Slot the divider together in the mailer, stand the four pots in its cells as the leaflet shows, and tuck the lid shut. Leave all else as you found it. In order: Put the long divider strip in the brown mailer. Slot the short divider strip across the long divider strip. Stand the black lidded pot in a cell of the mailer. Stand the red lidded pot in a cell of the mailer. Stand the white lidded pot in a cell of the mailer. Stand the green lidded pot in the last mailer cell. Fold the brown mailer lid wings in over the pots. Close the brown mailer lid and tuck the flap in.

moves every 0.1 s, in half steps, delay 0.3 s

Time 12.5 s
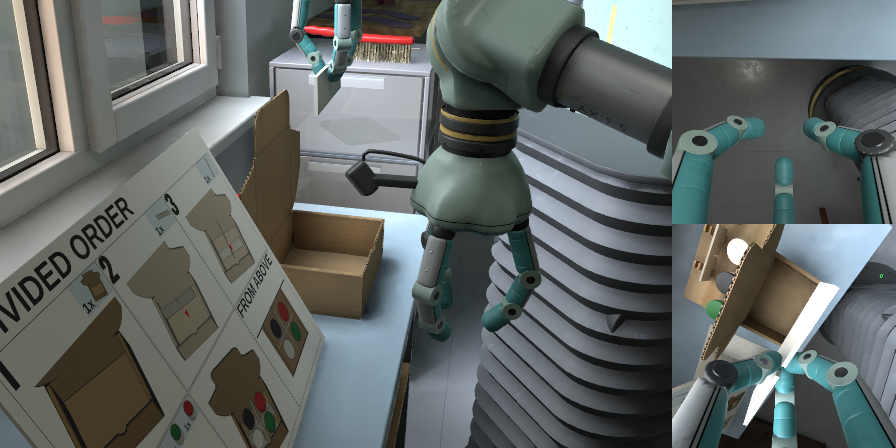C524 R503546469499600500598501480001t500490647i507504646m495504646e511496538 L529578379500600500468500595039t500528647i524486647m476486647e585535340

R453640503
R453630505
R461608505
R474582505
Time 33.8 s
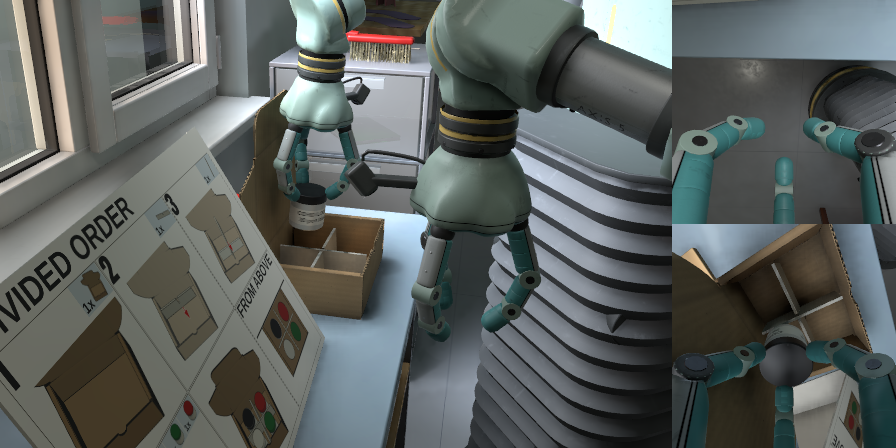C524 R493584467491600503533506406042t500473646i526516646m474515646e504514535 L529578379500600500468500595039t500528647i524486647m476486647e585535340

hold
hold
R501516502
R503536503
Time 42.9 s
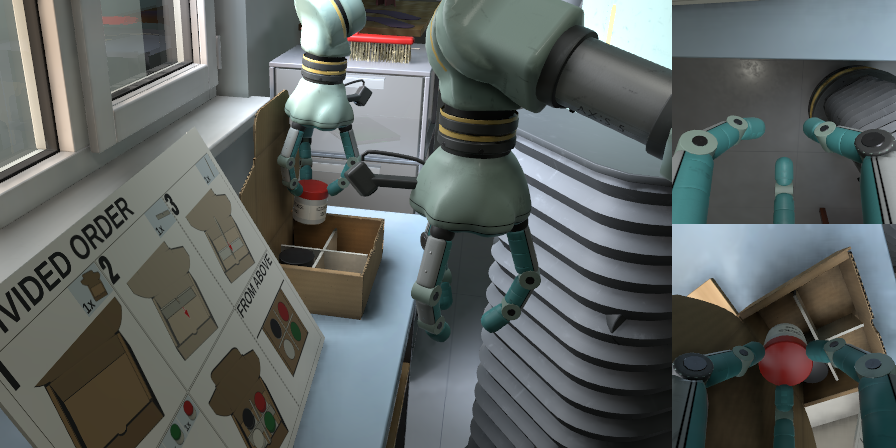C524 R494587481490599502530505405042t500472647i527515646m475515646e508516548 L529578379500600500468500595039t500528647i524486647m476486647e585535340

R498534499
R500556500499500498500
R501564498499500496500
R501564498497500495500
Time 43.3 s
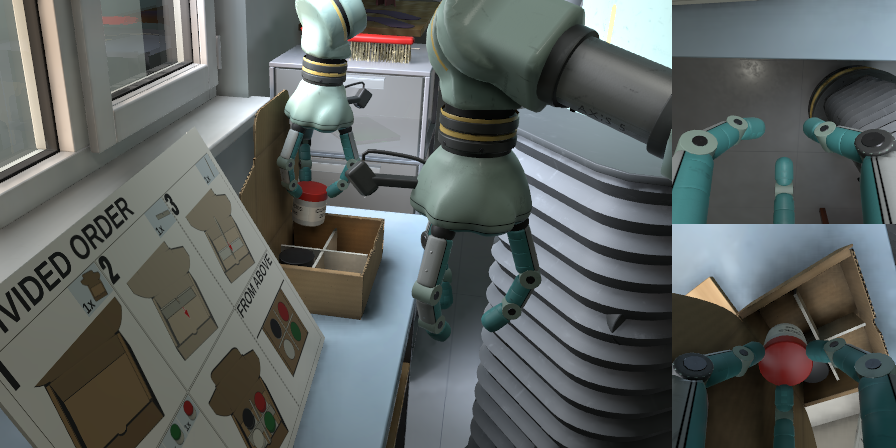C524 R494588481490599502530505405042t500472647i527515646m475515646e508516548 L529578379500600500468500595039t500528647i524486647m476486647e585535340

R501558498499500496500
R502546499i489493496m509494497
R502532501
R502516501
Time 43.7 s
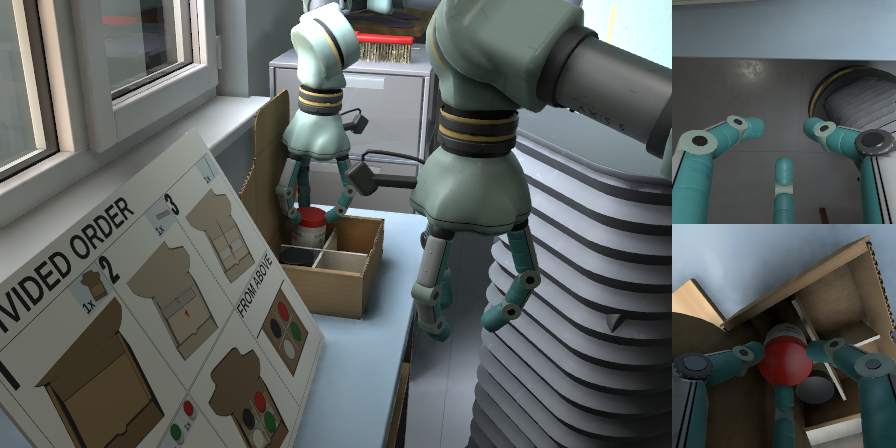C524 R494598480492600502530504405042t500472647i527515646m475515646e506523548 L529578379500600500468500595039t500528647i524486647m476486647e585535340

R502506501
hold
hold
Rt500507498i492495498m508496498
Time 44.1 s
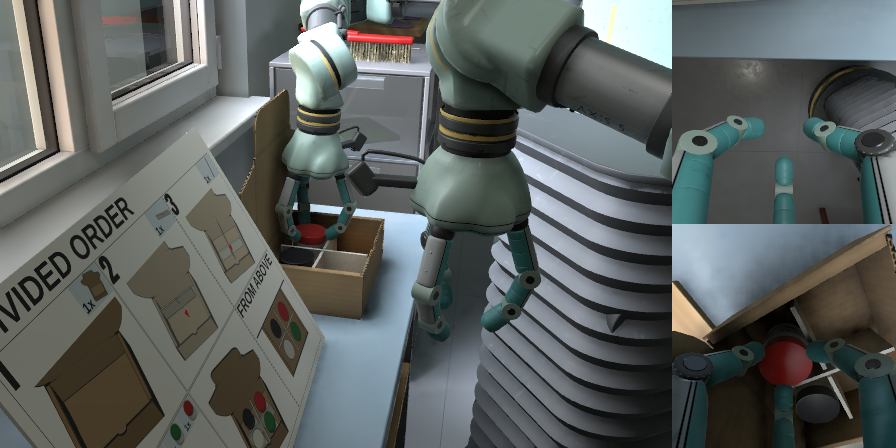C524 R494604480493600502530504405043t500472647i526516646m475514646e506527547 L529578379500600500468500595039t500528647i524486647m476486647e585535340

R502496501t500502499i497498499m503499499
Rt500499500i501500500m499500500
Rt500498500i502501500m498501500
R502490501t500497500i503502500m497502500
R501484502t500496500i503502500m496502500
R505466506t500488500i510506500m490506500
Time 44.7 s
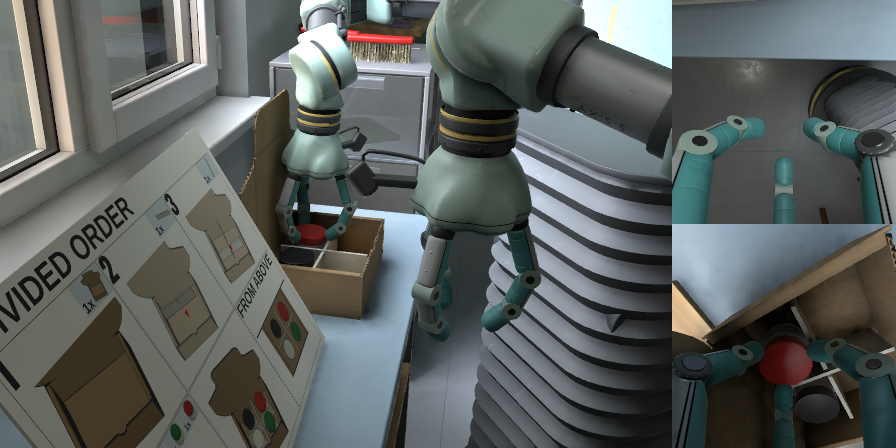C524 R494604480493600502530504405045t500471647i527516646m474515646e506527547 L529578379500600500468500595039t500528647i524486647m476486647e585535340

R511452514t500488500i508504500m491506500
R532450541501496498500i506503500
R553458574501490498500m497502500
R573470605501484498500
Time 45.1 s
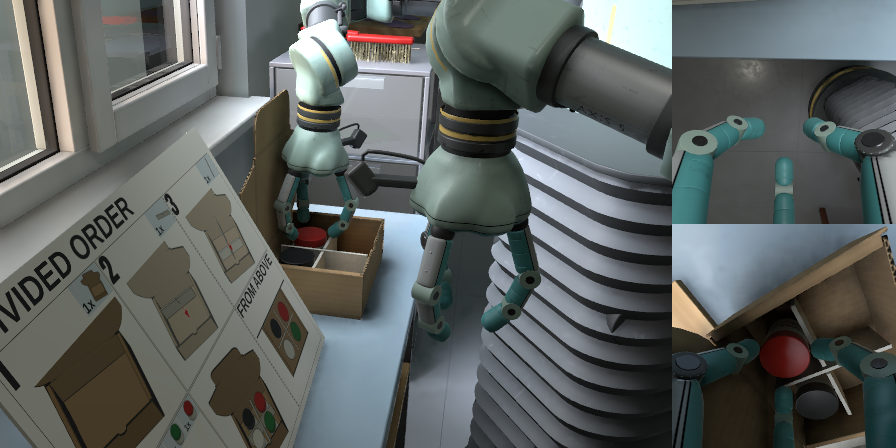C524 R494602480493600502530504405056t500464647i532519647m469518647e506526547 L529578379500600500468500595039t500528647i524486647m476486647e585535340

R582478623501482498500
R582482631501478496500
R571484632501476496500
R537480634501474496500
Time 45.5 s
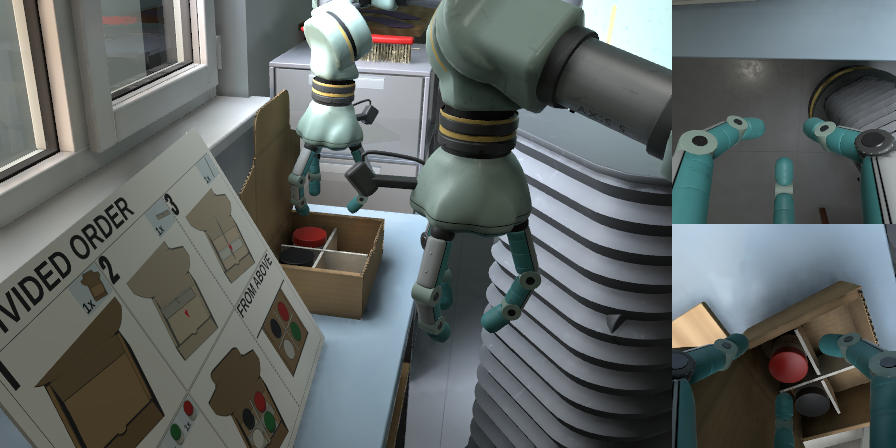C524 R500595490493600501534504406071t500456647i538522646m463522647e510522558 L529578379500600500468500595039t500528647i524486647m476486647e585535340

R495476630501474496500
R442472612503472497500
R402470585503470497500
R371472555503468497500
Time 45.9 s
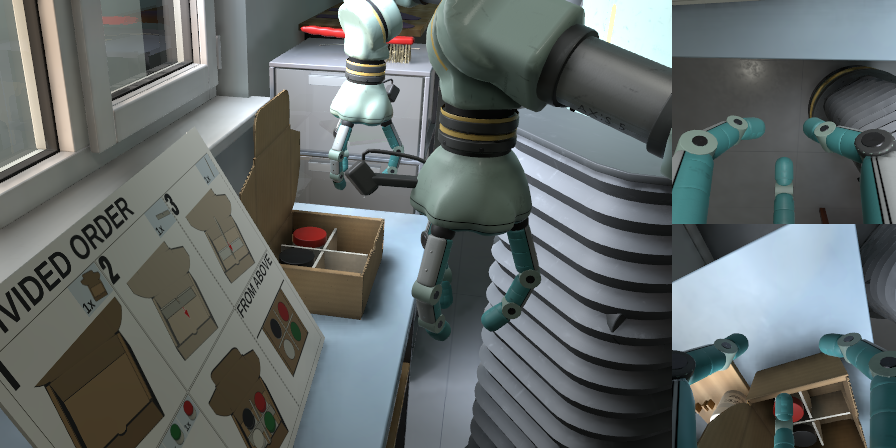C524 R511592514494600500548503412071t500456647i538522646m463522647e528524584 L529578379500600500468500595039t500528647i524486647m476486647e585535340

R357472531501468496500
R352476506501468496500
R358480481501468498500
R377490443500468500500
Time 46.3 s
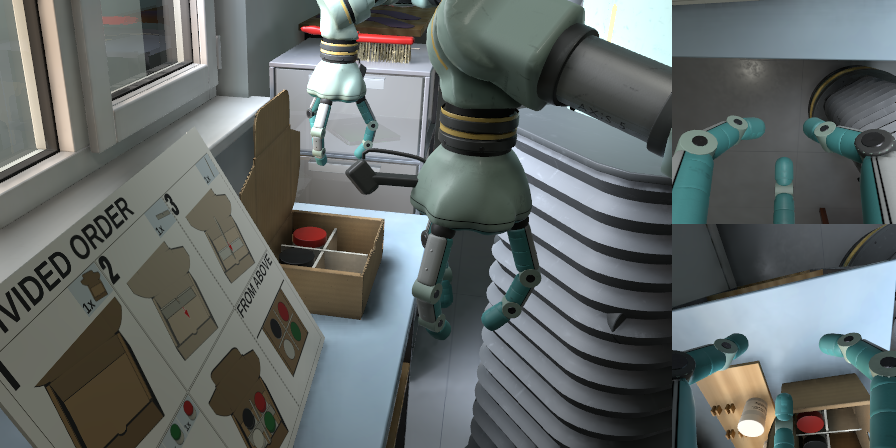C524 R499588527496600500560502420071t500456647i538522646m463522647e533525589 L529578380500600500468500595039t500528647i524486647m476486647e585535340

R403500406500468500500
R440512373500468500500e419496380
R470520355500470500500e429502381
R493528356502472501500
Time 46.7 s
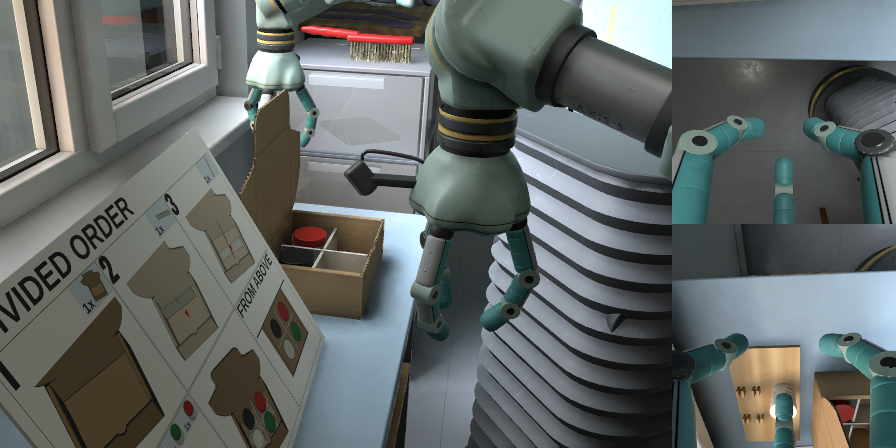C524 R475585526499600500573501432071t500456647i538522646m463522647e523524578 L529578380500600500468500595039t500528647i524486647m476486647e585535340

R502534367500476500500
R503538399500480500500
R504538430498486499500
R503526463
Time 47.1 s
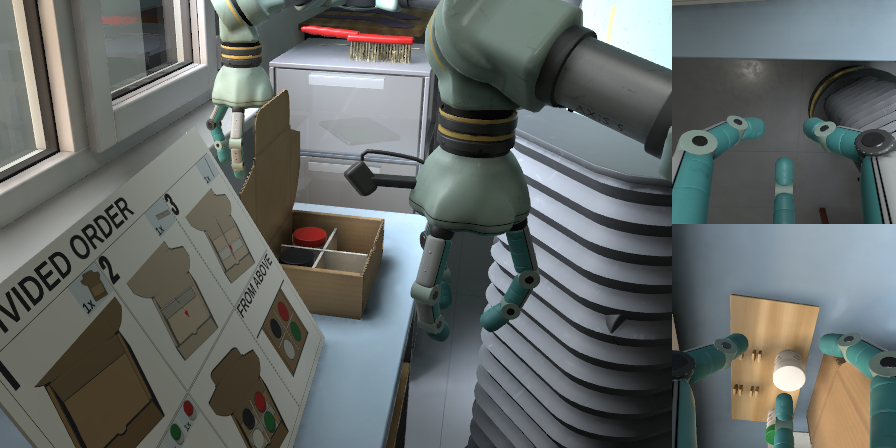C524 R467589505500600500584500445071t500456647i538522646m463522647e511524560 L529578379500600500468500595039t500528647i524486647m476486647e585536340

R503514484
hold
hold
hold
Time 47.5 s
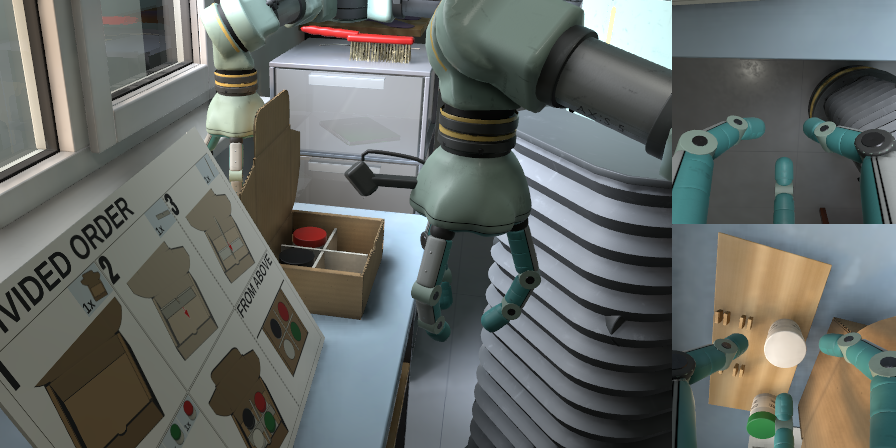C524 R468595491501600500588499453071t500456647i538522646m463522647e507528549 L529578379500600500468500595039t500528647i524486647m476486647e585535340

R504512501t500504500i496498500m504498500
R506526500t500505500m504497500
R506536500t500505500i496498500m504497500
R504534501t500505500i496497500m504497500
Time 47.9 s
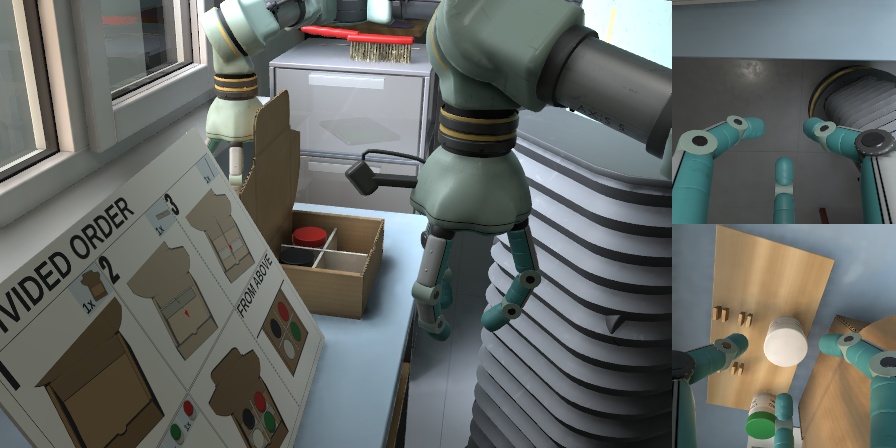C524 R467595490501600500589499454071t500456647i538522646m463522647e506528549 L529578379500600500468500595039t500528647i524486647m476486647e585536340

R502528501t500505500i496497500m505498500
R502522501t500505500i496497500m505498500
Rt500505500i496498500m505498500
Rt500505500i496498500m504497500
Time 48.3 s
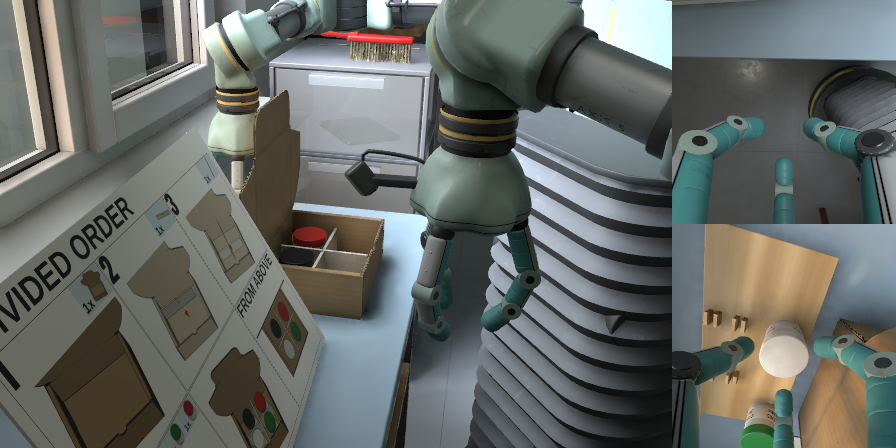C524 R468601490501600500589499453059t500463647i533519647m468518647e506531549 L529578379500600500468500595039t500528647i524486647m476486647e585536340

Rt500505500i496498500m504497500
Rt500505500i496498500m504497500
Rt500501500i496498500m501500500
R501494502t500503499i496498499m504497499
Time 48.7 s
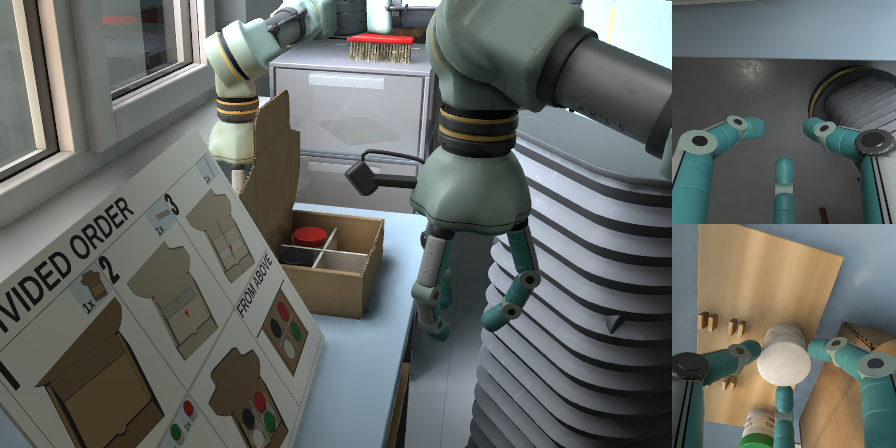C524 R468604490501600500589499454047t500469647i528516647m473516647e506533549 L529578379500600500468500595039t500528647i524486647m476486647e585536340

R500476506500502500500t500507497i492495497m509495496
R497454516500506500500t500510496i489494495m513493495
R486430548499520502500
R474420582499532502500i489494496m511493496
R468416614500546500500
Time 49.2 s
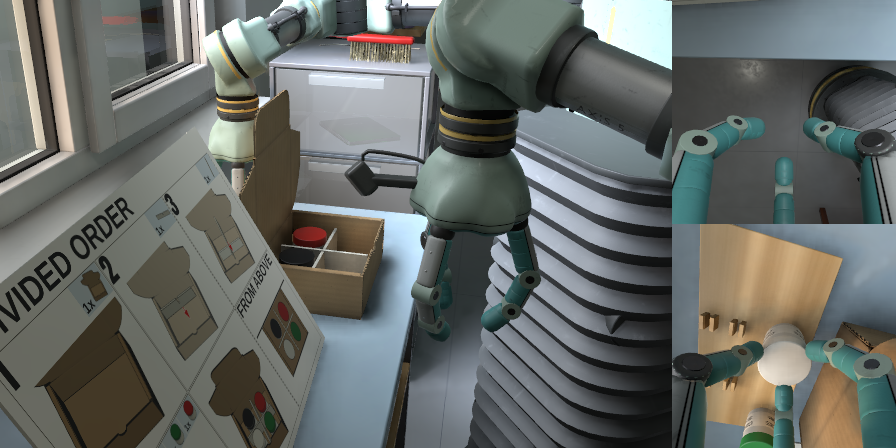C524 R468602491501600500588499453043t500471647i526515647m475515647e506533549 L529578379500600500468500595039t500528647i524486647m476486647e585536340

R475414626500554500500
R510414620501558498500
R553414603500562500500
R599422573502564501500e563448590
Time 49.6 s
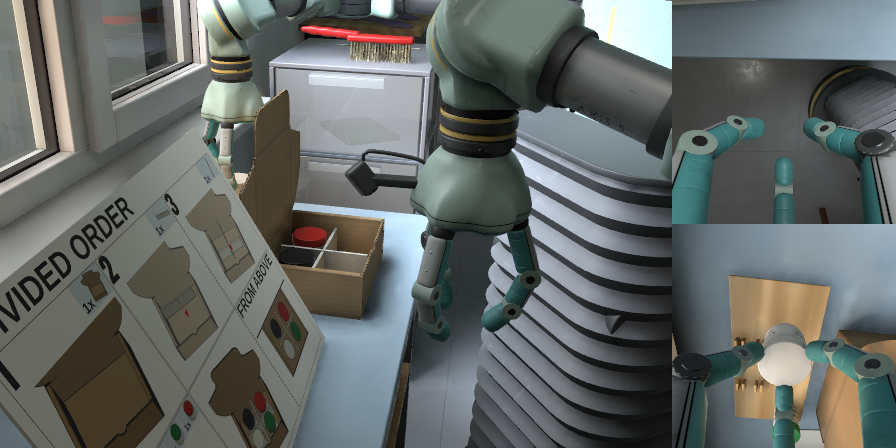C524 R464590503500600499578500438043t500472646i526515646m475515646e509526556 L529578379500600500468500595039t500528647i524486647m476486647e585536340

R631432545502568501500
R649444517502570499500
R657454492501570498500
R650468459501570498500
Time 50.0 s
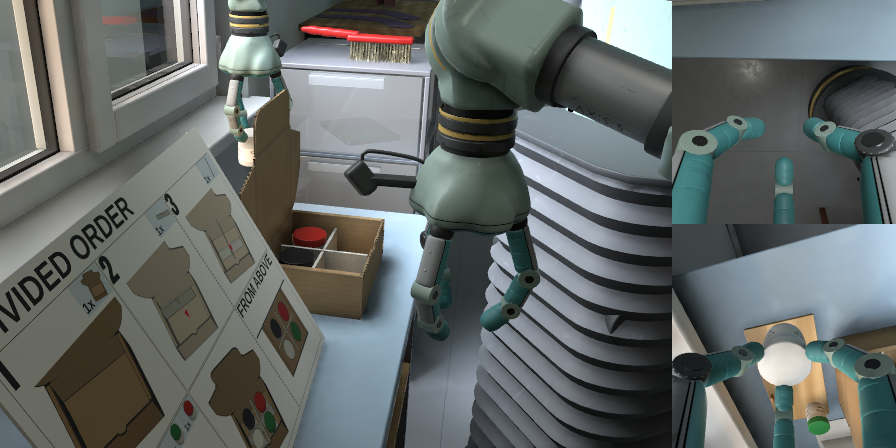C524 R472577520499600499553500415043t500472646i526515646m475515646e518519571 L529578380500600500468500595039t500528647i524486647m476486647e585536340

R634482427501570498500
R607500392501572498500
R577514367499570498500
R545526350499570498500
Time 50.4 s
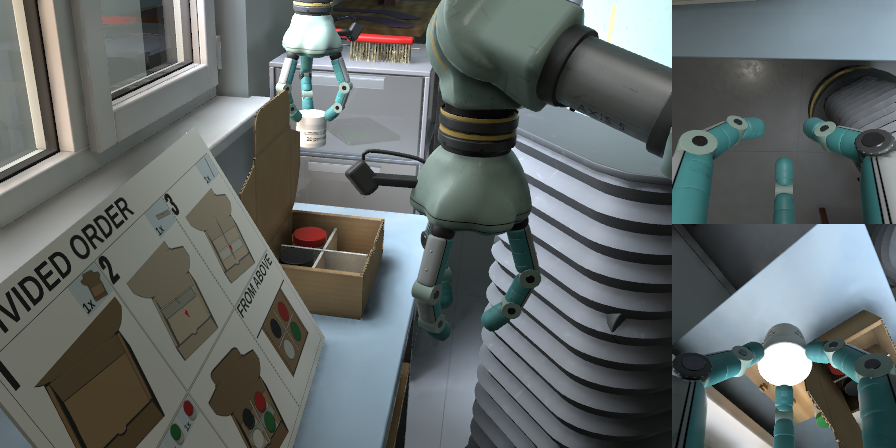C524 R495570518499600500516500401043t500472646i526515646m475515646e528513581 L529578380500600500468500595039t500528647i524486647m476486647e585535340

R520536343499566498500
R504542340499564498500
R497546343498560499500
R495548348498556499500
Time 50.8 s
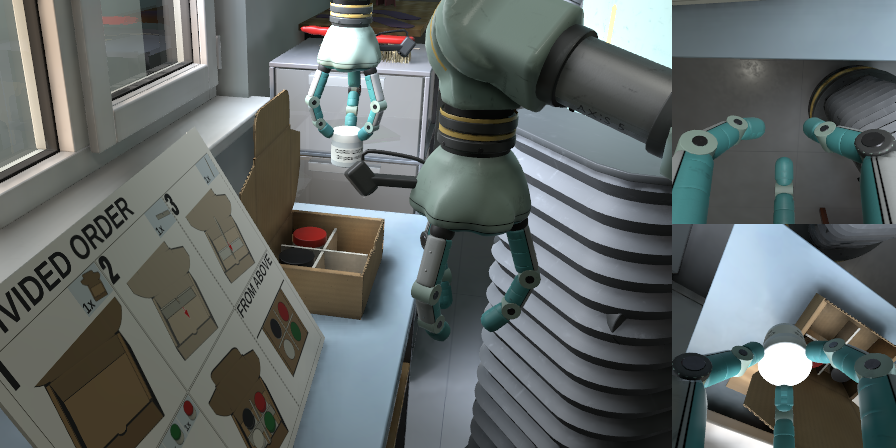C524 R507573498500600500476500403043t500471646i526515646m475515646e521504569 L529578379500600500468500595039t500528647i524486647m476486647e585535340

R494548358498550501500
R494546386498540501500
R496540415498528501500
R500528452498516501500
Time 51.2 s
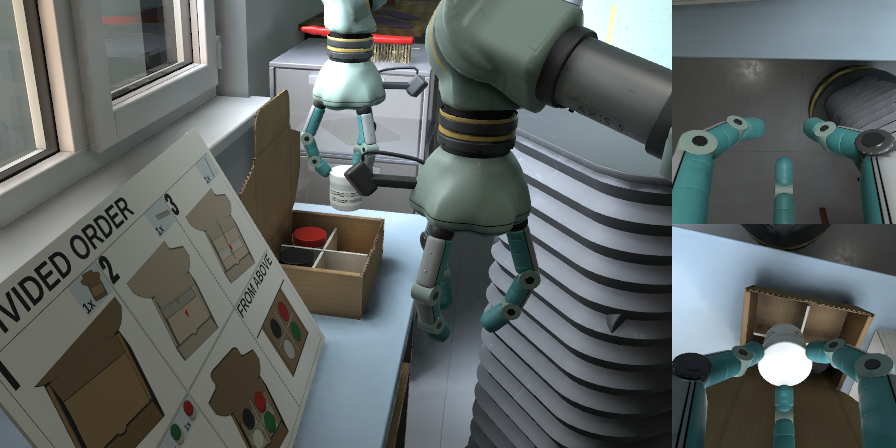C524 R506580473501600501445501416043t500472646i526515646m475515646e510501543 L529578379500600500468500595039t500528647i524486647m476486647e585535340

hold
hold
hold
hold
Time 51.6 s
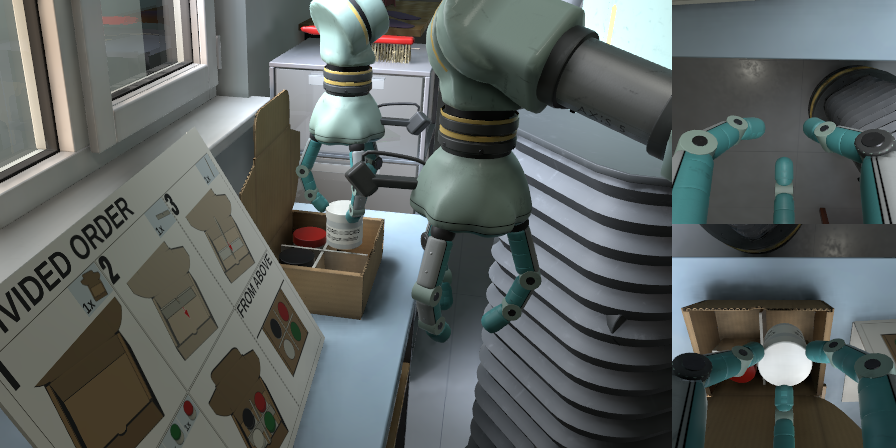C524 R506586459500600500433500426043t500472646i526515646m475515646e507503526 L529578379500600500468500595039t500528647i524486647m476486647e585535340

hold
R501516502
R503536505
R505558506
R505566506
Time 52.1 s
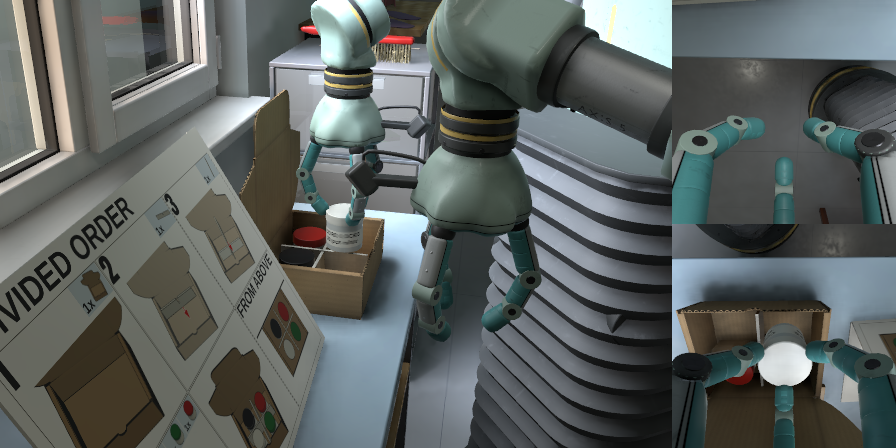C524 R506587459500600500432500426043t500472646i526515646m475515646e506503525 L529578379500600500468500595039t500528647i524486647m476486647e585535340

R503566505
R503560505
R501548502
R501534502
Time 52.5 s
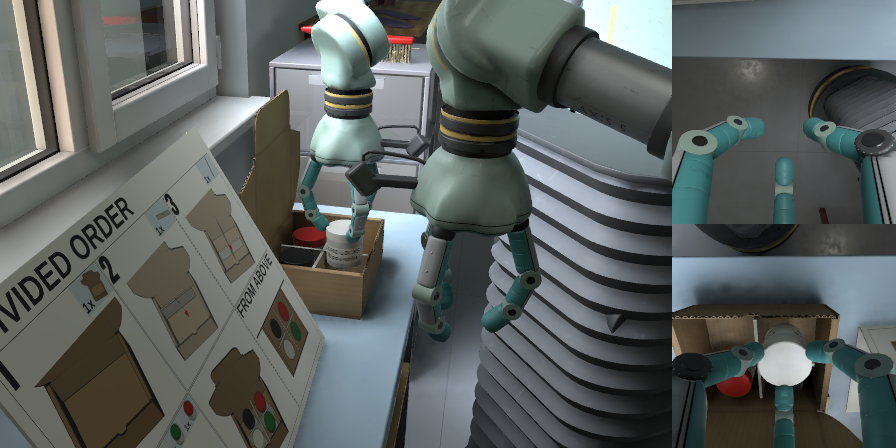C524 R506594459500600500432500426043t500472646i526515646m475515646e505508525 L529578379500600500468500595039t500528647i524486647m476486647e585535340

R501520502
Rt500508498i490493496m512494496
hold
hold
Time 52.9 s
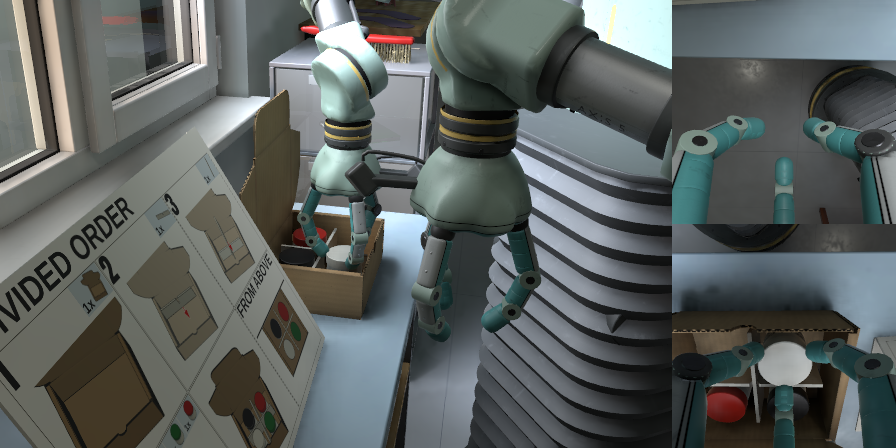C524 R506604460500600500432500426043t500472646i526515646m475515646e503514524 L529578379500600500468500595039t500528647i524486647m476486647e585535340

hold
R502496501
Rt500504498i494497498m505497498
Rt500501500i499500500m500500501
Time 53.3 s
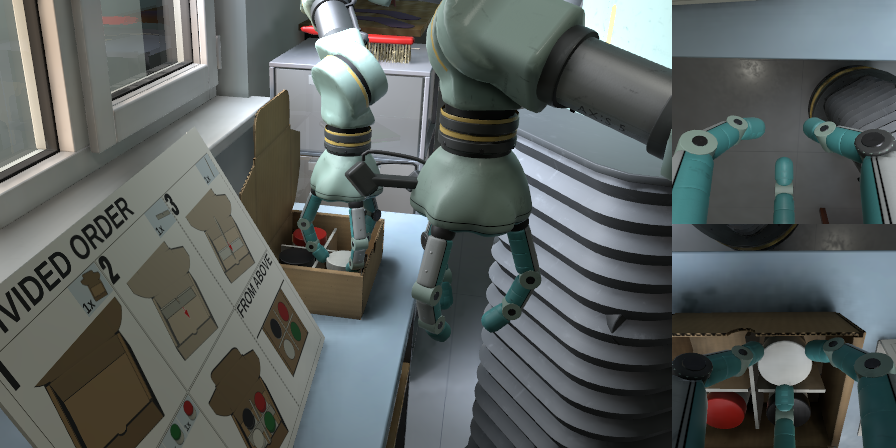C524 R506605460500600500432500426043t500471647i527514646m475515646e503515524 L529578379500600500468500595039t500528647i524486647m476486647e585535340

R502494501t500499500i501501500m499501500
Rt500497500i502501500m498501500
R501492502t500496500i503502500m497502499
R501488502t500492500i507504500m493504500
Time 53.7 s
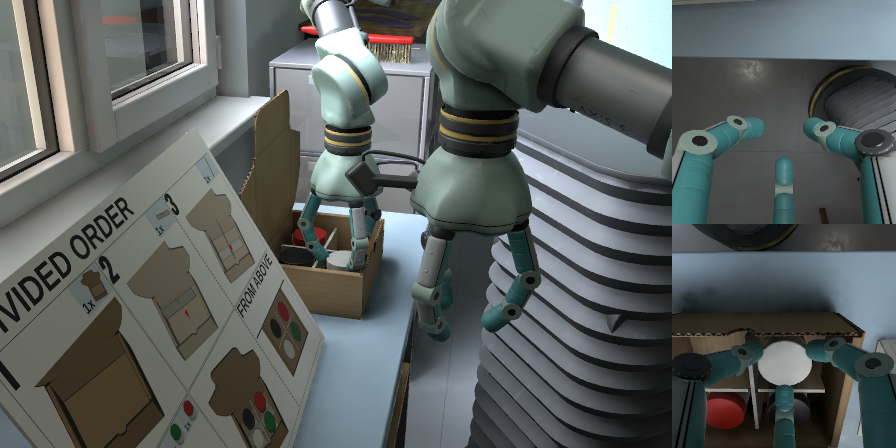C524 R506605460500600500432500426045t500470647i527515646m474516647e503515524 L529578379500600500468500595039t500528647i524486647m476486647e585535340

R501476502t500488500i509506500m489506500
R501456502500502500500t500491500
R503434520500508500500
R505414547500518500500
